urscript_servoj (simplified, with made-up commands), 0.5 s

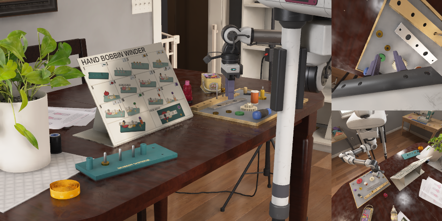R joints 55 97 -82 124 -80 93 -4, 630 57 76, 0 0 -100, 96 -27 0, 36. Torso joints 659. Base. Camera -1139 999 583, 90 -35 -27, -37 -93 -1
servoj([0.9512, 1.6912, -1.4246, 2.1614, -1.3876, 1.6212, -0.0737])
rq_move(171)
set_torso([0.659])
set_base([0.000, 0.000, 0.0000])

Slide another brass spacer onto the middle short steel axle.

servoj([0.9509, 1.6653, -1.4786, 2.1711, -1.4408, 1.5909, -0.0719])
